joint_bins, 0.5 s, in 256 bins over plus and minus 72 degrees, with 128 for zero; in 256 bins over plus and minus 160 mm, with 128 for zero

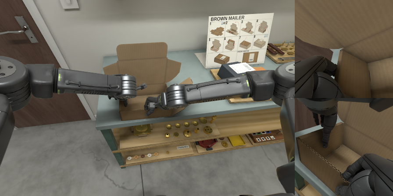R joints 90 43 -114 115 48 -40 90, 475 -56 40, -17 35 -92, 97 21 -10, 0, tips 13 34 104, 18 45 105, 3 43 104, -10 40 101, -23 42 92. L joints 95 15 -117 94 58 -80 119, 553 57 50, 0 1 -100, -85 -52 -1, 51, tips 18 -12 107, 16 -76 108, 3 -75 106, -10 -96 98, -24 -82 89. Torso joints 677. Base. Head -8 49. Camera 130 -11 544, 65 -9 -75, -13 -99 0

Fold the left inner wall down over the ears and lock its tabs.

128 128 128 128 128 128 128 0 128 128 128 128 128 128 128 128 128 128 128 128 128 128 128 130 127 125 128 130 129 129 43 127 121 124 128 137 125 128 139 126 128 129 129 128 139 129 128 128 128 128 128 128
